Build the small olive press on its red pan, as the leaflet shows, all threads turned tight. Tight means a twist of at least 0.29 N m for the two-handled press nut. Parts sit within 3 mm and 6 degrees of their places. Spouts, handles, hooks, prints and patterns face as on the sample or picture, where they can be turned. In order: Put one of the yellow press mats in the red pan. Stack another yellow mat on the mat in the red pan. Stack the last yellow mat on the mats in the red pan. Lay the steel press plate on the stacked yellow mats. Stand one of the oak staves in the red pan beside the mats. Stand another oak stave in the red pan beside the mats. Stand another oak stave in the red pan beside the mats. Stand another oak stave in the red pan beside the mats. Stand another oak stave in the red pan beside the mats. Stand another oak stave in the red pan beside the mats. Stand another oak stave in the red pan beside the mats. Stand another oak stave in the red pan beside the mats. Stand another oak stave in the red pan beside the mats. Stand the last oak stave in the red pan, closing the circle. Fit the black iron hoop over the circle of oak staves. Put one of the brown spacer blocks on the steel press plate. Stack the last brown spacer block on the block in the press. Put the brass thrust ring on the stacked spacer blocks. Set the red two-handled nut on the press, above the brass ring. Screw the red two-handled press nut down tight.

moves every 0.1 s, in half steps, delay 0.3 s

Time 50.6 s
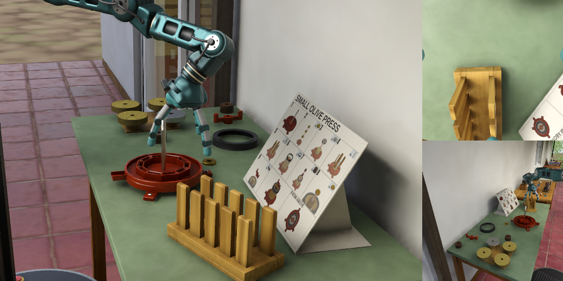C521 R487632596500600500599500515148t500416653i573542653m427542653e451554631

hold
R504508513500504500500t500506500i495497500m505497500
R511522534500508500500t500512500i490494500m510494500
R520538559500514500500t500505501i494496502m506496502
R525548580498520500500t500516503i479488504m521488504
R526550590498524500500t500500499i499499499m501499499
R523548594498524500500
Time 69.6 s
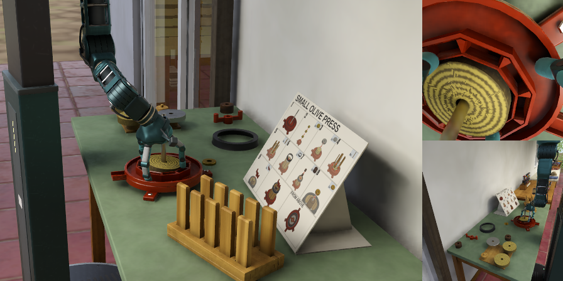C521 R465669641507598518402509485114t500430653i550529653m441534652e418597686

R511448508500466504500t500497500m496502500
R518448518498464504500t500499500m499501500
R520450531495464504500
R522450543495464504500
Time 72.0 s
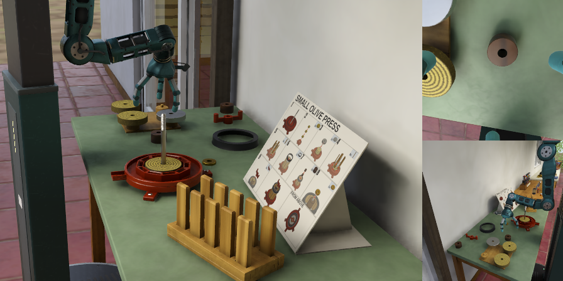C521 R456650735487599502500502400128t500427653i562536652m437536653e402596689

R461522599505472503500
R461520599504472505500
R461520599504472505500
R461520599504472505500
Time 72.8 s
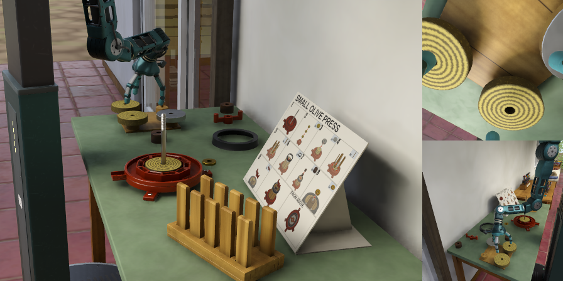C521 R438659777483599499543507410128t500427653i562536652m437536653e420596703

R492502520502496501500
hold
hold
hold
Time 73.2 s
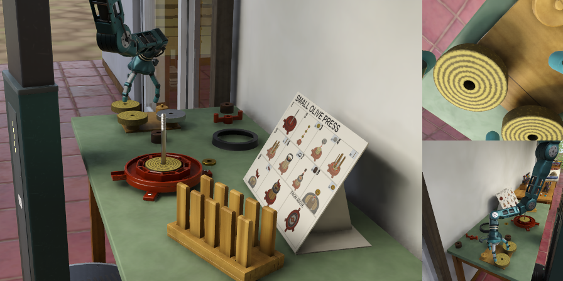C521 R432661790481598498553509416128t500427653i562536652m437536653e425593717

R502518501
R502534501
R502538501502500501500
R502536501
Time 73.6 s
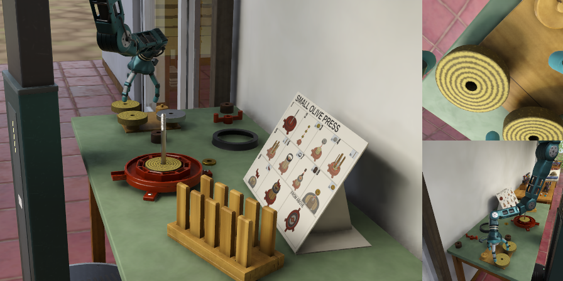C521 R432661790481598499554509416128t500427653i562536652m437536653e425593717

R500532500
R500526500
R500514500
R500504500
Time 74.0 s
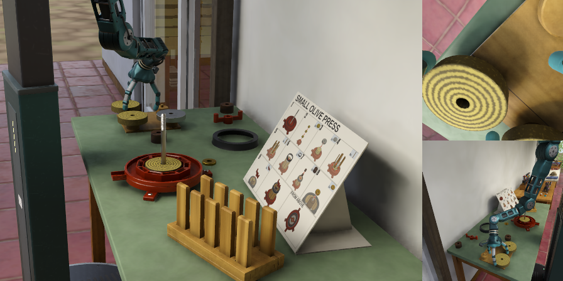C521 R432670790481598499553510416128t500427653i562536652m437536653e426592719

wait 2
Rt500505500i497498500m502499500
Rt500508500i493496500m507496500
Rt500509500i490494500m510494500
Rt500508500i495497500
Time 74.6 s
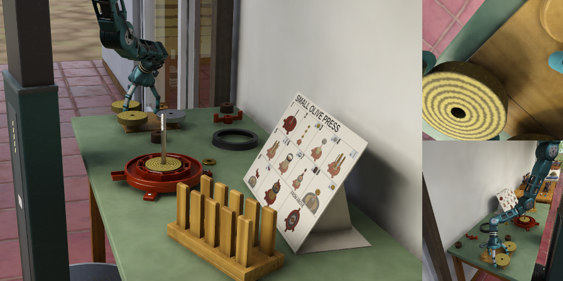C521 R432672790481598500553510416128t500427653i562536652m437536653e427592721

Rt500501500i496498500m501500500
Rt500498501i497498501m504498501
Rt500500501i495497501m506496501
Rt500503500i493496500m509495500
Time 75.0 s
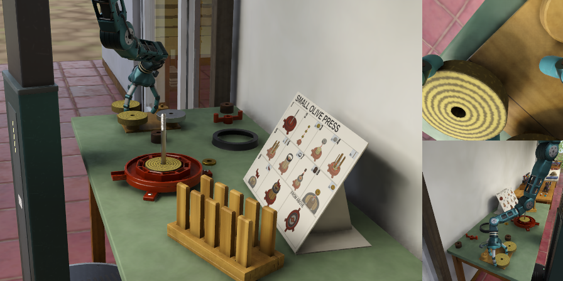C521 R432672790481598500553510416111t500436653i554531652m444532652e427592721

R500498500t500507500m507496500
R500482500t500508500i495497500
R500464500t500506500m505496500
R502460496500508496500m506496500
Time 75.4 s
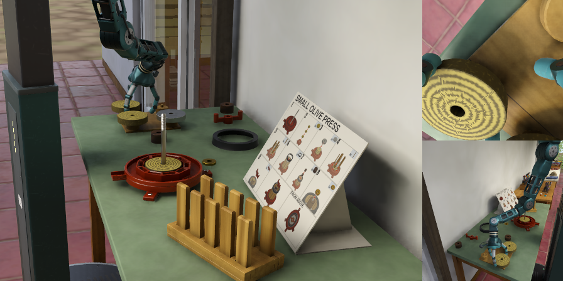C521 R432672790481598500553510416106t500433653i548528653m446531653e427592721

R506464489502518492500i501500500m506495500
R523466465504526493500t500504500i502501499m504496500
R543466439503530495500t500503500i503502499m503497500
R556472423499528497500i503502500m502497500
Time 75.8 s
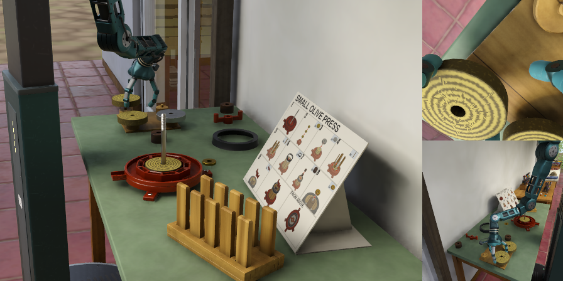C521 R433665790483599501550509414103t500434652i545526653m446531652e425593717

R562478417497524501500t500502500i503502500m502497500
R561482414497524501500m502498500
R557484413496524500500i502501500m502498500
R555484412496524500500m503498500
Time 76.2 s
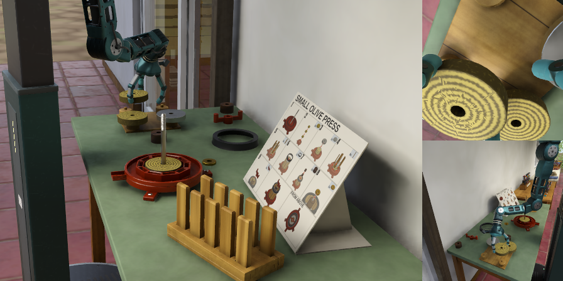C521 R443658777486599505531509405106t500434652i548528652m445532652e420596703

R555482412496526500500t500504501i499499500m504496501
R552482410495528497500t500506501i496498500m507495501
R550482409495528497500m507494501
R547480407494530499500t500508500i495497500m508493500
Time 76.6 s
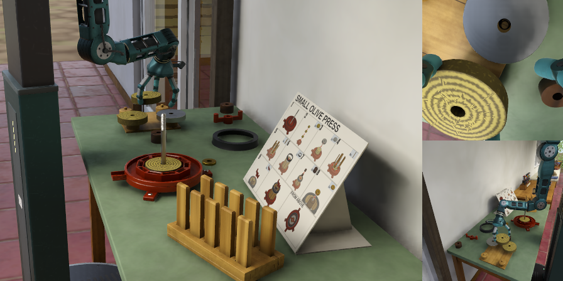C521 R455654757487599506513508401108t500434652i550529652m445532652e415597695

R545478406496532500500t500507500m508494500
R540476406496532498500t500506500i499499500m507494500
R539474405495534497500t500505500i501501500m505495500
R537470404496536498500t500504500i503501500m505495500
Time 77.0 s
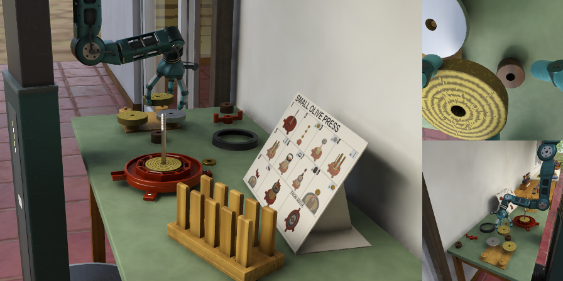C521 R465650740489599506493506400104t500435652i546526652m446531652e410597692

R533468402496536498500m504496500
R529466402496536500500i503501500m504496500
R526466403497536501500t500503500m504497500
R522464403498536499500
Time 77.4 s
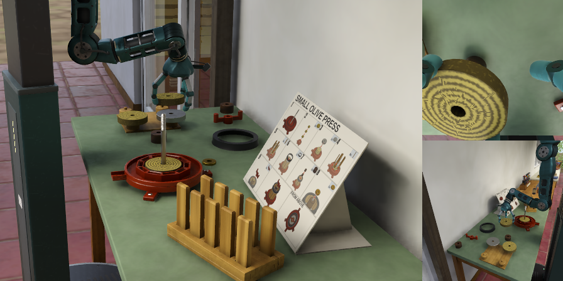C521 R473644719492599508467505406104t500435652i545526652m446531652e407597694

R515464402498536499500t500503501i501501500
R508466403498536499500
R504468403498536499500
R499470402499536502500
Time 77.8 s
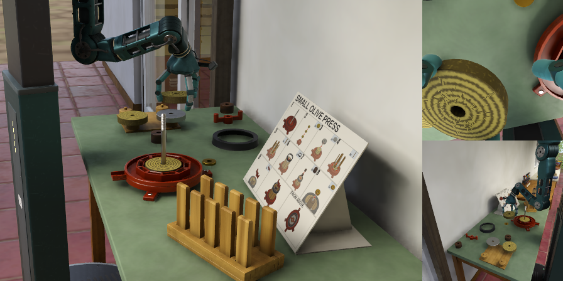C521 R479635695495599509440504420106t500434652i547527652m446531652e410597695

R493474406500536500500
R486478407500536500500
R480482408500536500500
R471486413503534499500
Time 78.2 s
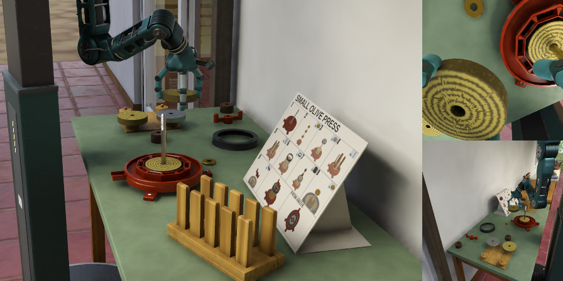C521 R479629674497599511420504440106t500434652i548528652m446531652e416597693

R467490417505534498500
R462494421505534498500
R459498431508530497500
R469500452505522498500
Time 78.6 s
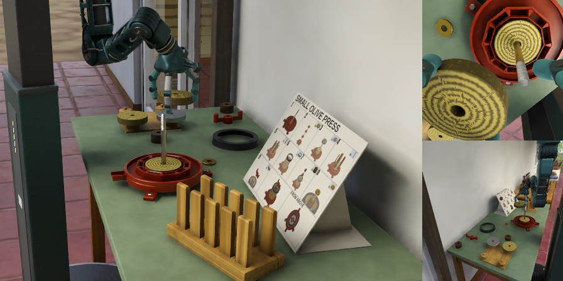C521 R474625655502599513407507464106t500434652i548528652m446531652e419597689

R479500471503514499500
R490500488
hold
hold
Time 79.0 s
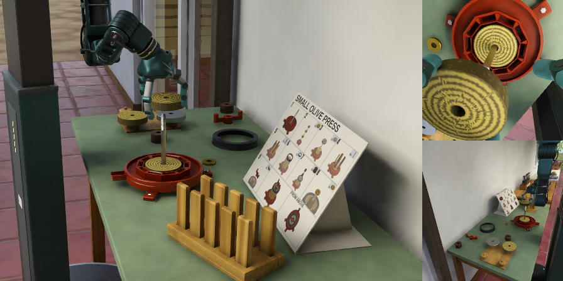C521 R466624642507598518402510484106t500434652i548528652m446531652e420596684

hold
R498514499
R495526497
R496526500
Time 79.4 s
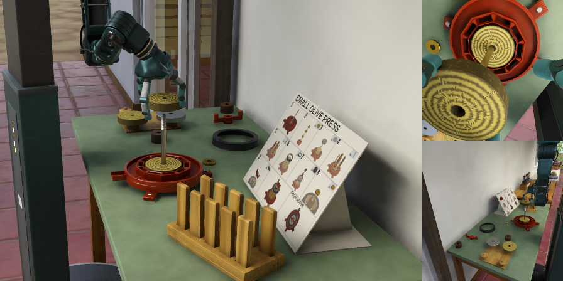C521 R466624641507598518402510485106t500434652i548528652m446531652e419596683

R500520500500502500500
R500518500
R500524500
R500542500
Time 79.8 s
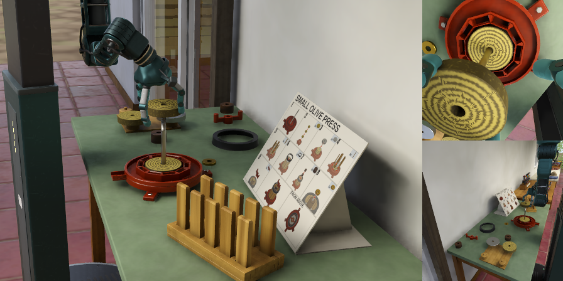C521 R465629641507598518402510485106t500434652i548528652m446531652e419597685

R500562500
R500572500
R500574500
R500576500
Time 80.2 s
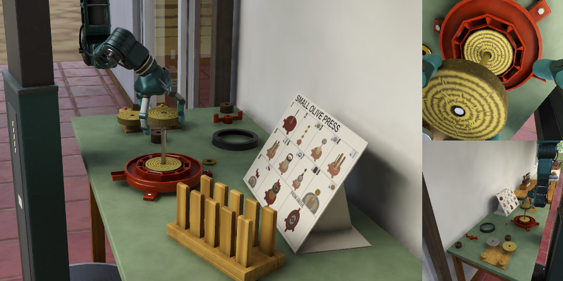C521 R465637641507598518401510486106t500434652i548528652m446531652e418597686

R500576500
R500574500
R500568500
R500550500
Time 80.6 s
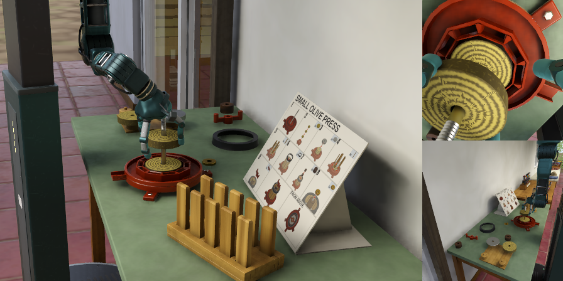C521 R465651641507598518401510486106t500434652i548528652m446531652e417597688

R500530500
R500512500
hold
hold
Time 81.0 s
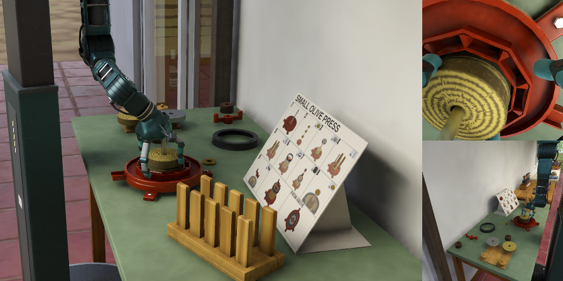C521 R465667641507598518401510486106t500434652i548528652m446531652e418597687

Rt500497500m497502500
R500500500t500496499
Rt500495499m496502499
Rm496502499
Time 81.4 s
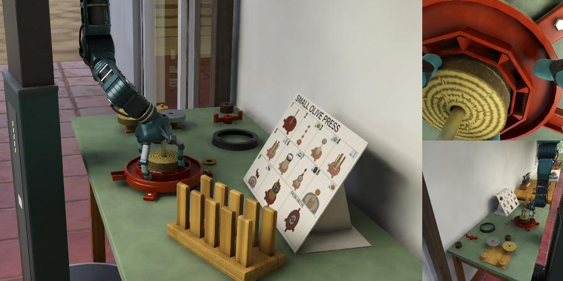C521 R465668641507598518401510486107t500434652i548528652m446531652e418597687

Rt500500501m498501500
hold
Rt500501501
Rt500499500
hold
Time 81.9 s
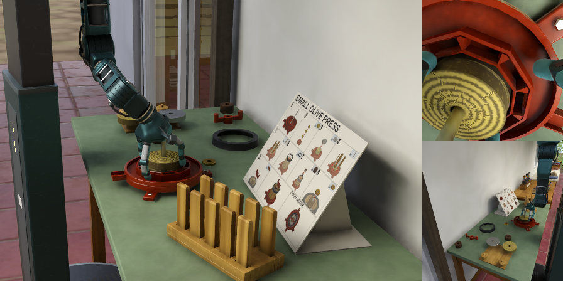C521 R465668641507598518401510486113t500429652i548528652m441534651e418597687

hold
R500472500t500502500i512507500m499500501
R500446500500496500500t500499500i515508500m497502501
R500444500500486504500
R504454500501474507500
R510458503499466506500
R512460511496462503500
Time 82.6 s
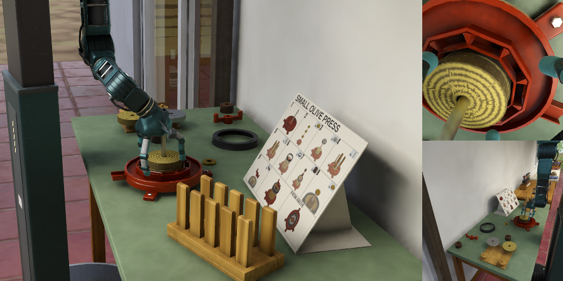C521 R465662641507598518402510485121t500430652i557533653m440535652e417597688

R516462522495462502500
R515466531495464502500
R516470538494464499500
R515476544493464496500
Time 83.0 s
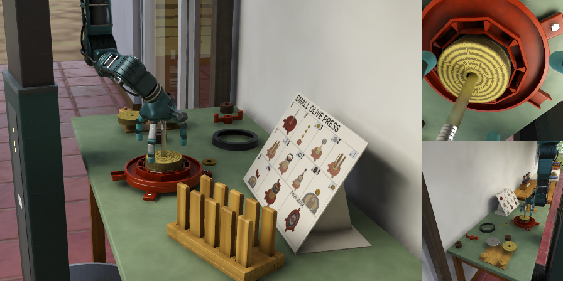C521 R466652642499599516408506462128t500428653i562536653m438536653e420596684

R515484549493464496500
R512490554495464497500
R508496558495464497500
R503502558495462497500
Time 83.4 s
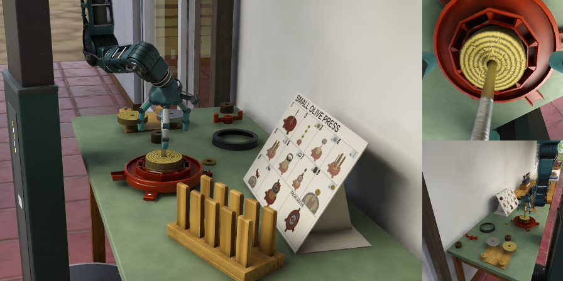C521 R470645650496599510422503437128t500428653i562536653m438536653e420597686

R498508560495462497500
R494510563495464497500
R492514563496464498500
R490516562496464498500
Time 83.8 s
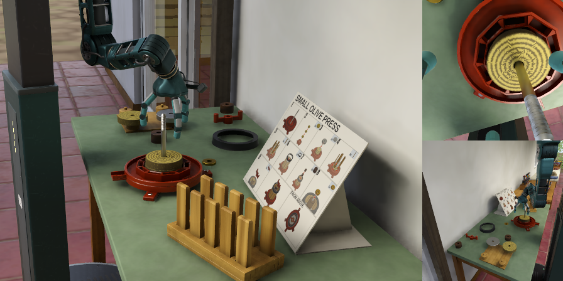C521 R472644662496600504443501418128t500428653i562536653m438536653e418597691

R486516561496464498500
R483516559497462501500
R480516560497462501500
R481516558498464499500
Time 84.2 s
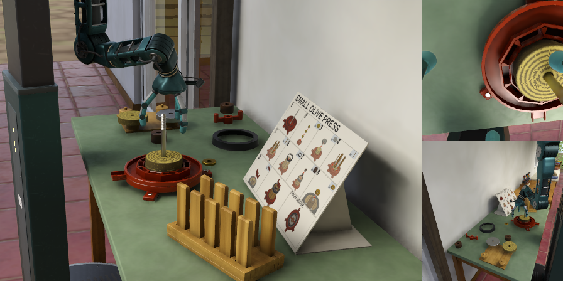C521 R470647674497600499465498406128t500428653i562536653m438536653e412597696

R479516557500464500500
R477514556499462502500
R478512554499462502500
R478510554502464501500
